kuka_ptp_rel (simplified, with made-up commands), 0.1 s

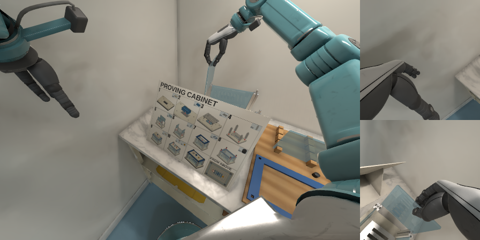R joints 110 49 -77 56 108 -83 -38, 607 -364 309, 0 0 -100, 68 74 0, 0, tips 16 40 124, 24 54 125, 7 53 125. L joints 150 27 -111 112 99 -93 110, 458 140 343, 0 0 -100, -82 -57 0, 96, tips 15 12 123, 21 -106 124, 4 -106 125. Torso joints 273. Base. Head -22 46. Camera 156 -30 510, 65 -26 -72, -37 -93 0

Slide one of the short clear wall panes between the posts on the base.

R: PTP_REL {A1 -0.81, A2 0.32, A3 0.09, A4 0.63, A5 -0.08, A6 0.70, A7 -0.01}
